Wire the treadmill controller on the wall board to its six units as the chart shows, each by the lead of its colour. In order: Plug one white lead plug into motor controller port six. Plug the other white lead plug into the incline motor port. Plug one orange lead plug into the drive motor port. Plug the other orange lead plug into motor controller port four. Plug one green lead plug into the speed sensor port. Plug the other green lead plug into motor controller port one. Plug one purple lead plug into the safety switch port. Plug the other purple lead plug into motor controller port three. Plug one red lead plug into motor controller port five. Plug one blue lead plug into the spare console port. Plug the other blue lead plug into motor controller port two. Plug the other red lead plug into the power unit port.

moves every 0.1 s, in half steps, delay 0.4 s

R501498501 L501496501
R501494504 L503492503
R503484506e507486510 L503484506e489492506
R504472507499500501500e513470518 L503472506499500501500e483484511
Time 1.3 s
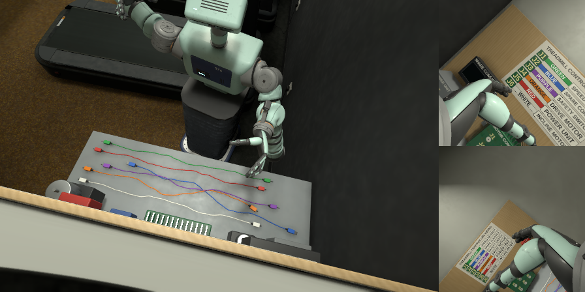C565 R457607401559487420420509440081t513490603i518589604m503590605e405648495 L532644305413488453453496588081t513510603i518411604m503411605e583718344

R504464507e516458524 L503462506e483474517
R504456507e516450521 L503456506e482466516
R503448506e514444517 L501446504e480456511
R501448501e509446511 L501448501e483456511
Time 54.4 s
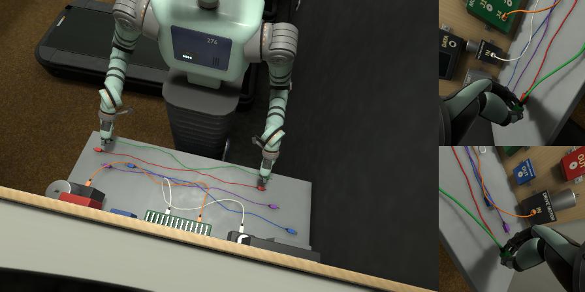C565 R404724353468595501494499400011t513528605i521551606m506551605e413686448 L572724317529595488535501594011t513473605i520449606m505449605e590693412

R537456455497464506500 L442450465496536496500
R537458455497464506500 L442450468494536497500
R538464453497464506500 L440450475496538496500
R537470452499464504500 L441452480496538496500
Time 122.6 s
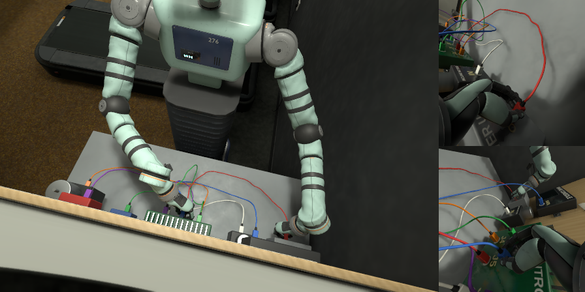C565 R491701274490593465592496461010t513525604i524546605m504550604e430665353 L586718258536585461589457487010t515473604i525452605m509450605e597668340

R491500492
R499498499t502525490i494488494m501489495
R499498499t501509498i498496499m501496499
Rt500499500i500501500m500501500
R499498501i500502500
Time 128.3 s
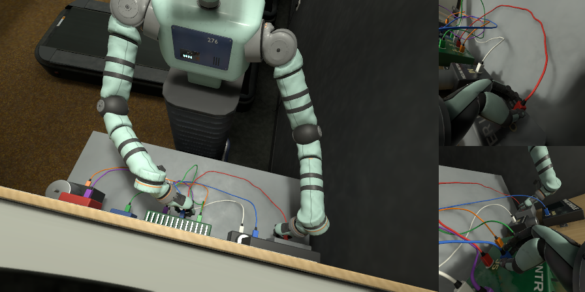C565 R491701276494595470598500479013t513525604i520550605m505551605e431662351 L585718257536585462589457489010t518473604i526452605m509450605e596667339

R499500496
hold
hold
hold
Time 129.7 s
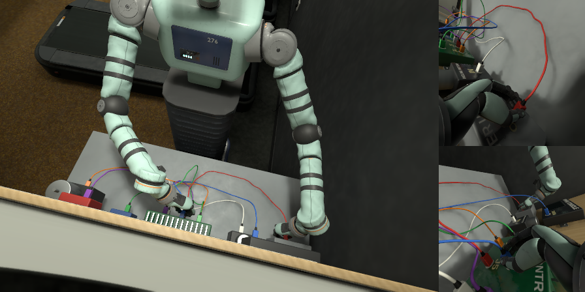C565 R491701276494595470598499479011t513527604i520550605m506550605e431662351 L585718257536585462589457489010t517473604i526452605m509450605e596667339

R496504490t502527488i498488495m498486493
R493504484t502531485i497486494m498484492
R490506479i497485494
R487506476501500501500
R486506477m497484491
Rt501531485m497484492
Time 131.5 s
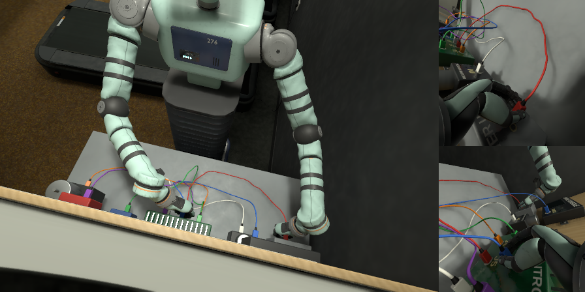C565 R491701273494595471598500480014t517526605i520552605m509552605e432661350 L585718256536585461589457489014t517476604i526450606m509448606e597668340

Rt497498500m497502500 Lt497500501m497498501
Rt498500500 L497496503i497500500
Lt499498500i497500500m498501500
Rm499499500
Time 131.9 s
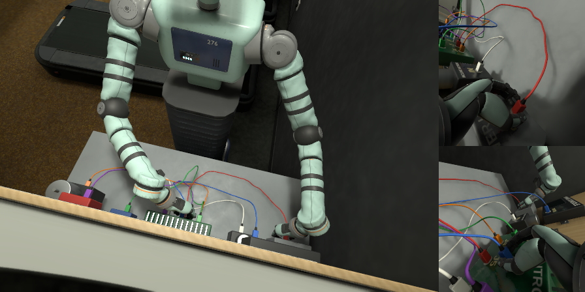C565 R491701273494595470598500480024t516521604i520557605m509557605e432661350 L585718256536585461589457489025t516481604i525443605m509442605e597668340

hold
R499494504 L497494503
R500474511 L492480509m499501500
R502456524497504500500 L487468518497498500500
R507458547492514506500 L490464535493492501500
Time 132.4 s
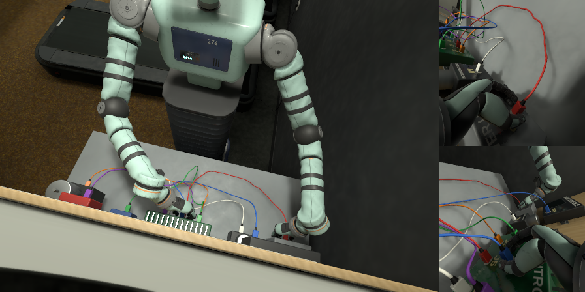C565 R491701273494595470598500480025t513520604i520558605m506558605e432661350 L585718257536585461589457489025t513480604i520441605m506442605e597668340

R512468568486524509500 L496466550490488504500
R507478575486530509500 L503474559486484506500m500499500
R496488575486532509500 L509482562482482507500
R469496571487532507500 L507488555483480509500
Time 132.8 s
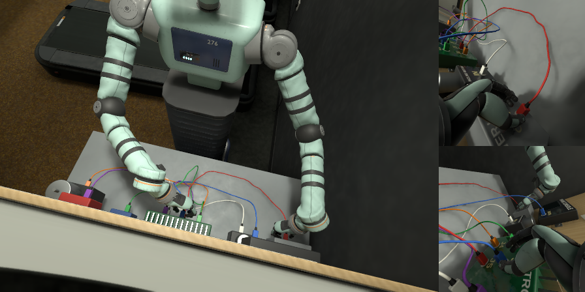C565 R491695276492595469597501477025t513520604i520558605m506558605e429661351 L584714259537584460590457491025t513479604i520441606m505442605e599668342

R439504564492532506500 L502490547486476509500e514524562
R417512556494530506500 L496492541489476509500e505524555
R404514549496528504500 L496492538489476509500
R401516546499528504500 L496492535490474510500
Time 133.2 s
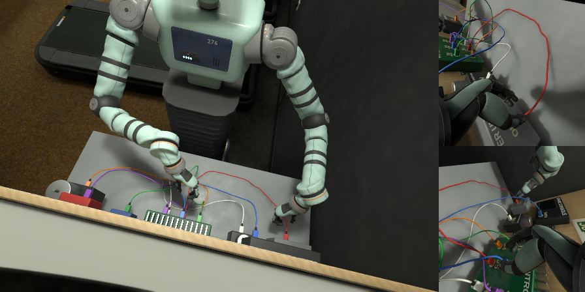C565 R491691292477590462589503455025t513520604i520558605m506558605e422667357 L585709271538581455592461507025t513479604i520441606m505442605e609672357

R404516546499528504500 L496492535490474510500
R404516546499528504500 L496494533489476509500
R403518544499526504500 L494494531490476510500
R401518543499526504500 L493494530492474509500
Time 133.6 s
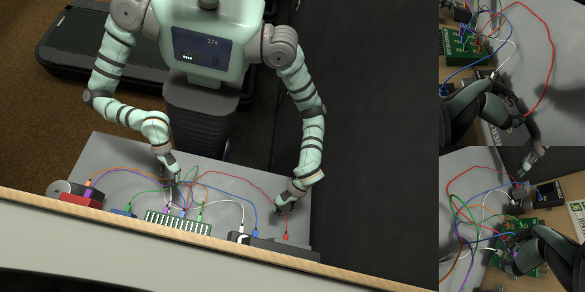C565 R473694304467587464577502436025t513520604i520558605m506558605e411673369 L585708280541580456591469528025t513479604i520441606m505441605e611677370

R401516543499528504500 L492494528492474509500
R403516544499526504500 L493494527492474509500
R401516546497526506500 L494494528492474509500e468528536
R403516544496528504500 L493494527492476509500e463528537
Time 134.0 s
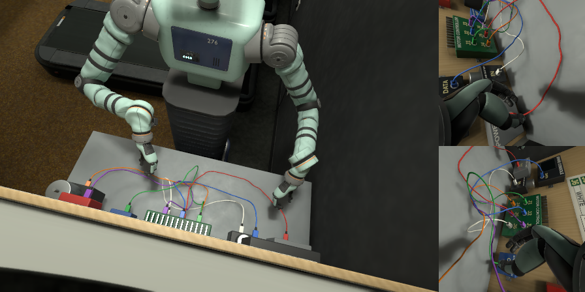C565 R452698314458586470562502422025t513520604i520558605m506558605e399676385 L584707287543580458585479548025t513479604i520441606m505441605e610682380

R404516543497526503500 L493494527492476509500
R405514544499526504500 L494494525492474509500
R410514543499526504500 L494496525492476509500
R424512534497522503500 L496496521493480507500
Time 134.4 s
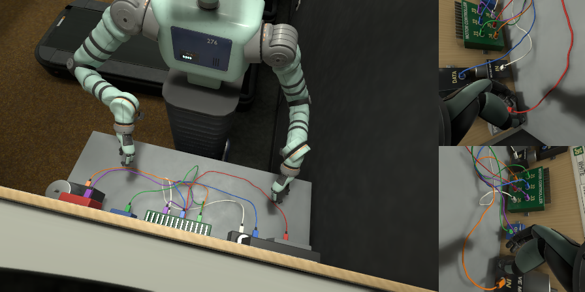C565 R430701325451584477545502411025t513520604i520558605m506558605e389673403 L583707293545581462575489565025t513479604i520441606m505441605e605687388

R442508527497516503500 L497496514496486504500
R469502514 L499496507499494501500
R492500503500504503500 L500498500
hold
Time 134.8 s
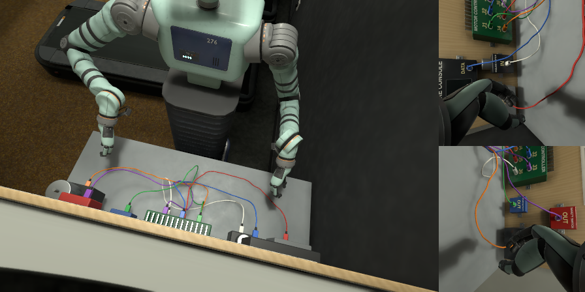C565 R409705334446583486527501404025t513520604i520558605m506558605e382666420 L582706299546581465562498578025t513479604i520441606m505441605e597692396

hold
hold
hold
R501496501
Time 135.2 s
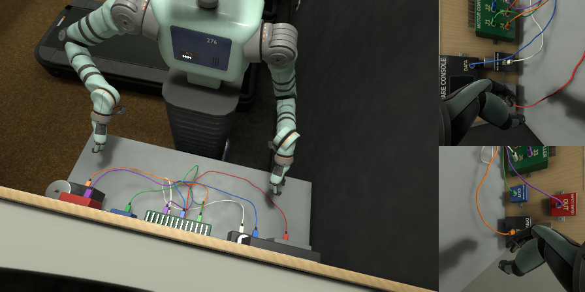C565 R403706337444582488521500402025t513520604i520558605m506558605e380663425 L581706300547582466559500581025t513479604i520441606m505441605e594693398

R503494506
hold
hold
hold
hold
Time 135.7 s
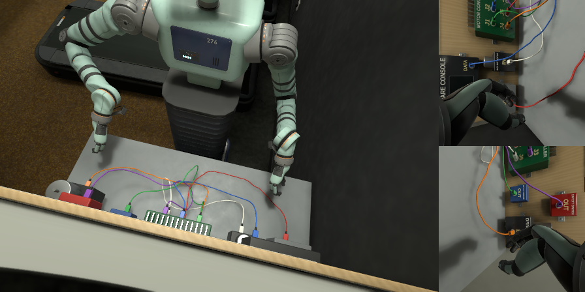C565 R403706337444582488521500402025t513520604i520558605m506558605e381663425 L581706300547582466559500581025t513479604i520441606m505441605e594693398

hold
hold
hold
hold
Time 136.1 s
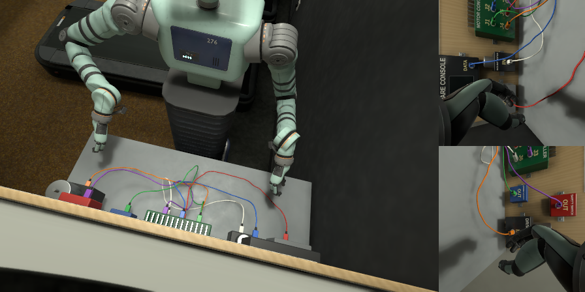C565 R404706338444582488521500402025t513520604i520558605m506558605e381663425 L581706300547582466559500581025t513479604i520441606m505441605e594693398

hold
hold
hold
hold
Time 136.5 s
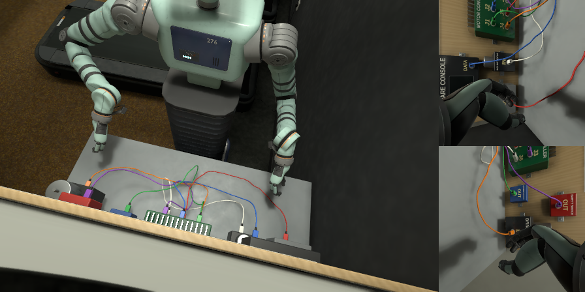C565 R403706338444582488521500402025t513520604i520558605m506558605e381663425 L581706300547582466559500581025t513479604i520441606m505441605e594693398

done
